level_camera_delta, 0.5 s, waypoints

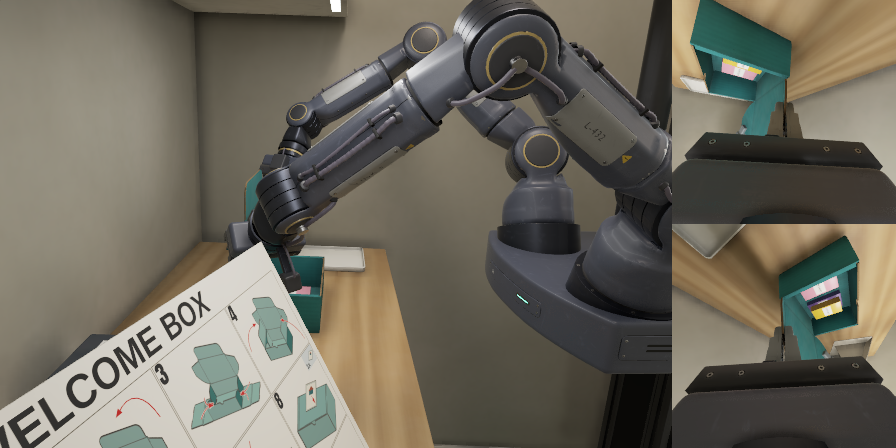R -129 255 1057, -27 82 -51, 89 0 -46, 2. L -132 284 791, -33 64 69, -90 0 -43, 2. Base. Camera 1222, 1 26 97, 100 -4 0

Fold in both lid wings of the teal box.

R512500491500541500501 L511501509500459499498 B500500500
